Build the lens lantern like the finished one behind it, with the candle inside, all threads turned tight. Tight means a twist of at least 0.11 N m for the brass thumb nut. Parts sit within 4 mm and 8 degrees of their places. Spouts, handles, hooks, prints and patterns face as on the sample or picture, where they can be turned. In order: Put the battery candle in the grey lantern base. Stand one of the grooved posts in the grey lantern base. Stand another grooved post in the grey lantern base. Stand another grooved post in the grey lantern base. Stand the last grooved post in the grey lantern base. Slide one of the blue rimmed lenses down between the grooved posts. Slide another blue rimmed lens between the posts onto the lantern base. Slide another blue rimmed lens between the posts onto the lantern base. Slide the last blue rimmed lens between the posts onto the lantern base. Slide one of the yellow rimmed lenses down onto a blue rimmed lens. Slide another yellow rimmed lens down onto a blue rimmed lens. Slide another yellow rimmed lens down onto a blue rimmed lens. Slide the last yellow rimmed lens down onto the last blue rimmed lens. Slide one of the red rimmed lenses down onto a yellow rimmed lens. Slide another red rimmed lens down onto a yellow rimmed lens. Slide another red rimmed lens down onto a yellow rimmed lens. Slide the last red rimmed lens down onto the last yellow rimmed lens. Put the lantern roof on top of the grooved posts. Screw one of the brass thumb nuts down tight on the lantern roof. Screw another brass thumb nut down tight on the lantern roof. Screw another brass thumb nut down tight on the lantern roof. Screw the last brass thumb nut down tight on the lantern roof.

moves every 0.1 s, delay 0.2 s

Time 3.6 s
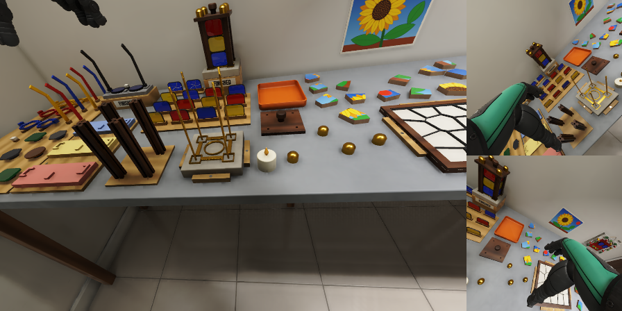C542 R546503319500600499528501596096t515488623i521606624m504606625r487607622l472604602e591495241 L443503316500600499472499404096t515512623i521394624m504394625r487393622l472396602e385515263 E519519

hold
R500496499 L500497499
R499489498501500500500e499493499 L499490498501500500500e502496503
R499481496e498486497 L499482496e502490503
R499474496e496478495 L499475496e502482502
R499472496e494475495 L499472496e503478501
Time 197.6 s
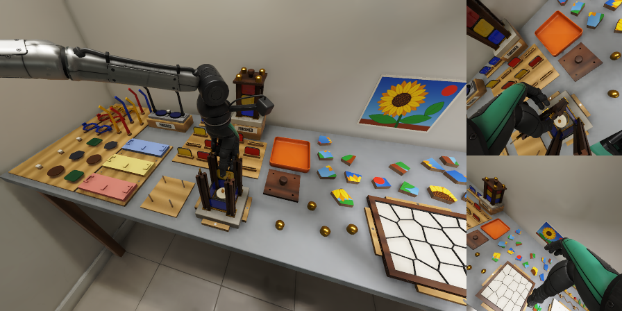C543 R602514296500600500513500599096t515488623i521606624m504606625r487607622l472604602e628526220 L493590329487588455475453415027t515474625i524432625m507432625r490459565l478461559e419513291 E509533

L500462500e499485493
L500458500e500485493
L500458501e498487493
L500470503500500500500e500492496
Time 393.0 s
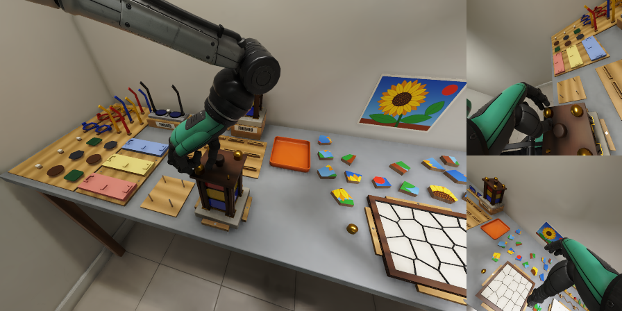C543 R602513296500600500513500599096t515488623i521606624m504606625r487607622l472604602e628526220 L480571314499600500599501512024t515473624i524434626m506433625r490460566l479461560e436492284 E509533

L500501499500502500500t500494500i500504500m500505500
L500500499500513500500t501494498i499504499m500502499
L500500500500527500500t502483494i498509496m500507496r500500498l500500498
L500500500500544500500t503474489i497514494m500511494r500500497
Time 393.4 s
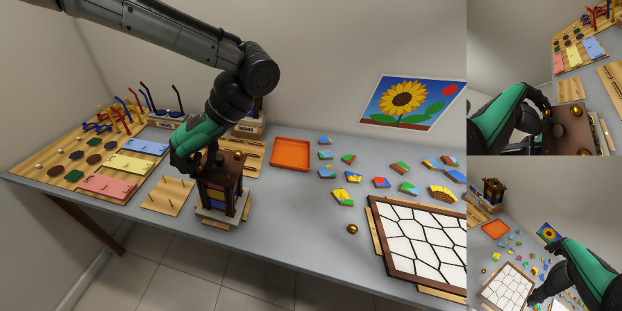C543 R602513296500600500513500599096t515488623i521606624m504606625r487607622l472604602e628526220 L480572313499600500600501510016t515470625i524438626m506438626r490460566l479461560e436492284 E509533

L500499500500555500500t502477491i498512495m500510495l501500497e471493487
L499499500500561500500t502474490i498513495m499511495r500500497e458500487
L499499500500562500500t502473489i497514495m499512495r500500497l501499498e446513488
L499499500500562499500i497513495r500500497l500500498e436527487
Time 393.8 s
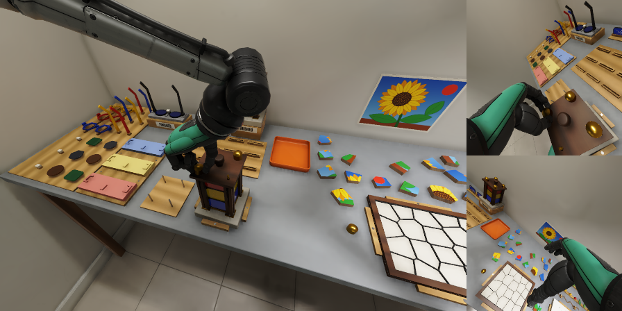C543 R602514296500600500513500599096t515488623i521606624m504606625r487607622l472604602e628526220 L480573314499600500580501440013t516468624i524440625m506439624r490460563l479460557e425491280 E509533

L499499501500561499500t502475489m500510495r500500497l500500498e432538483
L499499501501562500500t502476491m500509496l500500498
L499499500501561500500t501477491i498513495r500499497l500499498
L499499501501557500500i498512496l500499498e454538470
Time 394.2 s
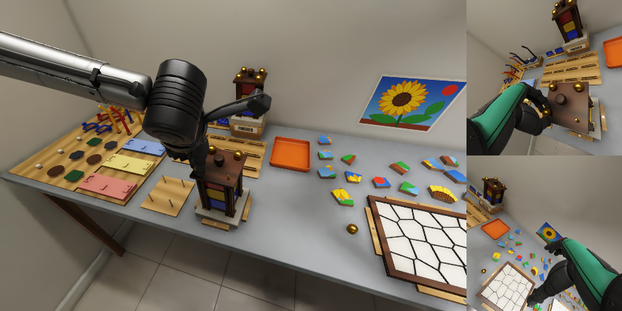C543 R602514296500600500513500599096t515488623i521606624m504606625r487607622l472604602e628526220 L480573314499600499506499400013t516468624i523440625m505440624r490460559l479460554e399504273 E509533

L499499501500553499500t501478492m500508497l500499498
L500499501500550499500t501479492r499499499
L500499502500548499500i498512496l500499499
L500499502500547500500t500481493i498511496m501507497r500499499e496520503
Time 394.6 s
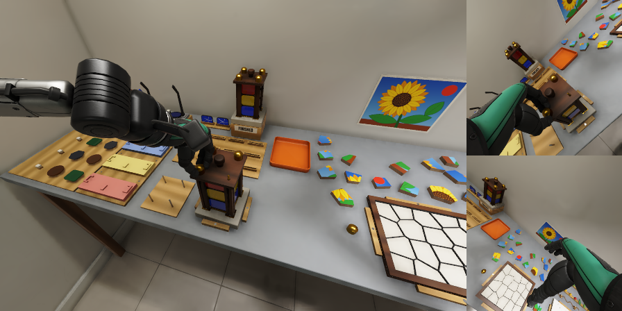C543 R602514296500600500513500599096t515488623i521606624m504606625r487607622l472604602e628526220 L479573314499600500442499419013t515467624i524439625m505440625r490459557l478459552e385518263 E509533

L500499502499548500500r500499499e503522514
L500499501499549500500r500499499e508521521
L501499500499553500500
L502500499499558501500t497483494i498514495m500505497
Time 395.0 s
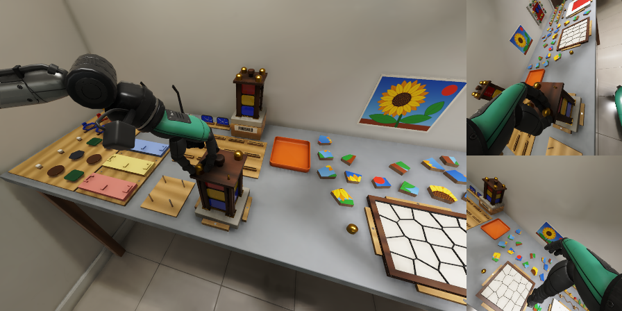C543 R602514296500600500513500599096t515488623i521606624m504606625r487607622l472604602e628526220 L479573314499600500402500481013t517466624i524437626m506441625r490458556l478458551e385526266 E509533

L503500499499562501500
L502499499499563501500t496487496i498514496m500504498r500499500e540499540
L502499499499563501500t499483494i497513496m500506497
L502499499500563501500t500481493e549496535
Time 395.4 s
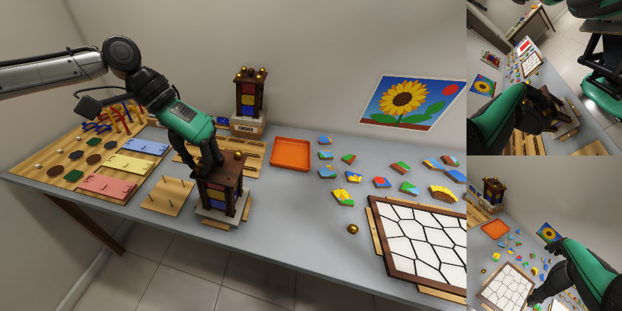C543 R602513296500600500513500599096t515488623i521606624m504606625r487607622l472604602e628526220 L479572314500600500414500550013t515467624i525438625m505440624r490457556l478458551e397527281 E509533

L502499499500558501500t501481493e544492526
L501499499500547501500t500482493
L501499498500533501500
L500499499500517501500
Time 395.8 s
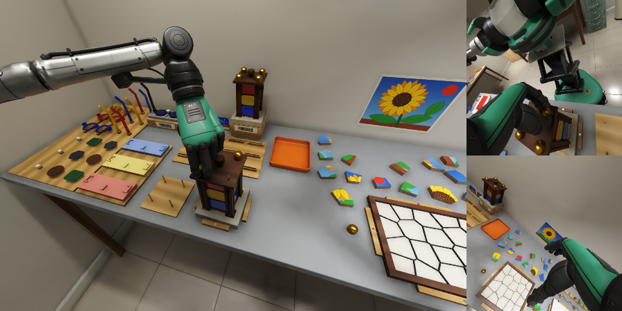C543 R602514296500600500513500599096t515488623i521606624m504606625r487607622l472604602e628526220 L480572314500600499478501598013t516467624i524438626m505441624r490457556l478458551e413526292 E509533

L500499499t497480493i498513495m501504498
hold
hold
Lt498488496i499508498m500503499
